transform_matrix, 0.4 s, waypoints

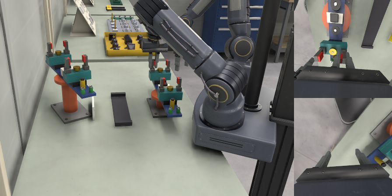R 323 -281 971, 0 0 -100, 28 96 0, 80. L 417 -109 1019, 5 -9 -99, 87 50 0, 15. Base. Camera -13 1175 1536, 30 -84 -45, -93 -35 4
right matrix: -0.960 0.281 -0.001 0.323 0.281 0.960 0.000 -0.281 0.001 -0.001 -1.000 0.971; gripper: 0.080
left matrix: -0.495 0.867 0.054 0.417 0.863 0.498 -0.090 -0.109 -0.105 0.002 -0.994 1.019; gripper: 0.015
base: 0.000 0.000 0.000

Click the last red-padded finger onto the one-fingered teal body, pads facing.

right matrix: -0.960 0.281 0.002 0.323 0.281 0.960 -0.002 -0.281 -0.003 -0.001 -1.000 0.971
left matrix: -0.494 0.867 0.056 0.417 0.863 0.498 -0.090 -0.108 -0.106 0.004 -0.994 1.009; gripper: 0.001
base: 0.000 0.000 -0.001
